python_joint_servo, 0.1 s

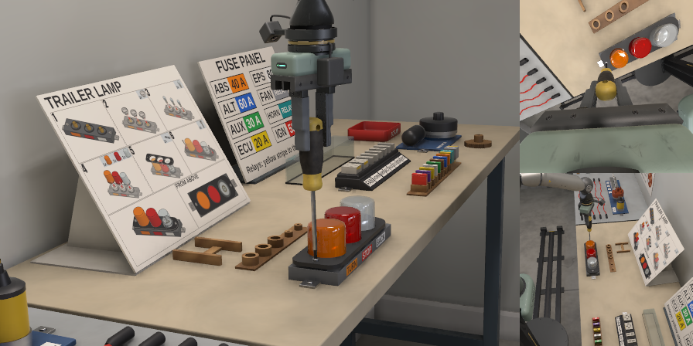R joints 31 28 -29 93 15 63 47, 365 -422 204, 0 0 -100, -93 36 0, 31. Torso joints 488. Camera 1404 18 425, -87 -44 -23, -44 90 -4
arm.servo_j([0.542, 0.488, -0.509, 1.622, 0.263, 1.096, 0.817])
arm.gripper.move(0.031)
torso.move(0.488)

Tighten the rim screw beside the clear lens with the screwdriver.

arm.servo_j([0.543, 0.483, -0.507, 1.617, 0.258, 1.105, 0.802])
arm.gripper.move(0.023)
